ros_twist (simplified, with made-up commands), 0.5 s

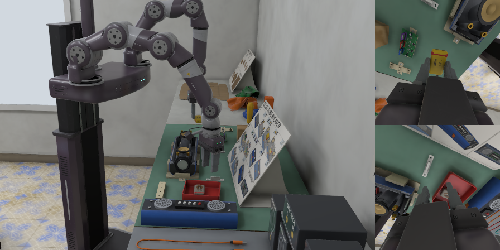R 534 -111 82, 0 0 -100, 83 -56 0, 46. L 328 281 134, 1 1 -100, -82 -57 -1, 37. Base. Camera 966 -1342 697, -37 87 -33, 92 40 1

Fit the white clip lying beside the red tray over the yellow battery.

right_twist: {linear: {x: 0.011, y: 0.081, z: -0.003}, angular: {x: 0.01, y: 0.00, z: -1.10}}
right_gripper: {position: 0.022}
left_twist: {linear: {x: 0.032, y: -0.238, z: 0.023}, angular: {x: 0.01, y: 0.01, z: -0.25}}
left_gripper: {position: 0.027}
cmd_vel: {linear: {x: 0.000, y: 0.000}, angular: {z: 0.000}}
